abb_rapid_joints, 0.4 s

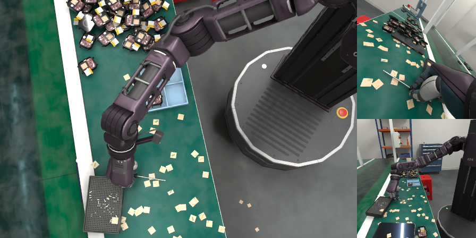R joints 46 45 -30 67 69 -65 -19, 594 -320 13, -3 9 -100, 94 35 0, 0, tips 13 30 105, 14 47 106, 5 36 61, -8 34 54, -18 33 49. Torso joints 552. Camera 570 -198 895, -18 -12 -98, -55 84 0
MoveAbsJ [45.5,44.6,-29.8,66.5,68.6,-64.5,-19.1], vmax, fine, tool0;
g_MoveTo 0.0;
Set_thumb [12.8,29.7,105.0];
Set_index [14.1,47.3,105.7];
Set_middle [5.3,36.5,61.2];
Set_ring [-8.1,33.9,54.3];
Set_little [-17.9,32.7,49.2];
Set_torso [551.6];

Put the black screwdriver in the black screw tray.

MoveAbsJ [45.9,45.2,-29.6,67.6,68.6,-65.5,-18.2], vmax, fine, tool0;
Set_thumb [12.9,36.9,102.9];
Set_index [14.1,40.4,103.7];
Set_middle [5.3,36.5,57.0];
Set_ring [-8.2,33.9,52.0];
Set_little [-16.9,32.7,47.3];
